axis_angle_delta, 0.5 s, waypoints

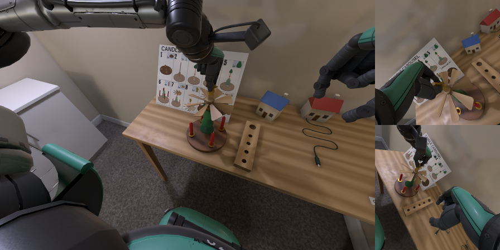R 371 -119 333, 1 -1 -100, 87 50 0, 25, tips 15 19 125, 15 74 126, 7 44 74, -10 40 66, -22 39 60. L 470 105 255, 8 0 -100, -99 7 -8, 0, tips 14 -39 124, 17 -53 125, 6 -45 63, -10 -43 56, -22 -42 51. Base. Head 23 42. Camera 137 32 474, 58 29 -76, 38 -92 -6

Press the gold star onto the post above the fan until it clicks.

right position: 0.1 0.0 -0.1; thumb: 0.0 0.0 0.0; middle: 0.0 0.0 0.0; ring: 0.0 0.0 0.0; little: 0.0 0.0 0.0
left position: 0.0 0.1 -1.0; rotation: -0.80 -0.55 -0.24 0.4; gripper: 0.1; thumb: 0.5 -2.8 -1.4; index: 0.6 2.7 -1.5; middle: 0.0 0.0 0.0; ring: 0.0 0.0 0.0; little: 0.0 0.0 0.0
base: 0.0 0.0 0.0
